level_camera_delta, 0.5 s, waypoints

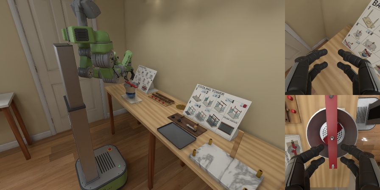R -140 447 1420, 1 100 1, -84 1 -55, 39, tips 19 -27 146, 18 28 146, -18 28 147, -18 -28 146. L -292 404 1715, 14 76 64, 98 0 -22, 24, tips 18 20 147, 18 -20 146, -18 -20 146, -18 20 147. Base. Camera 668, 0 41 91, 100 -1 0

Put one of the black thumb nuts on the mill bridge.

R508496491500500500495t500504500i500495500m500495500r500504500 L500500500500499500501t500500500i500500500m500500500r500500500 B500500500
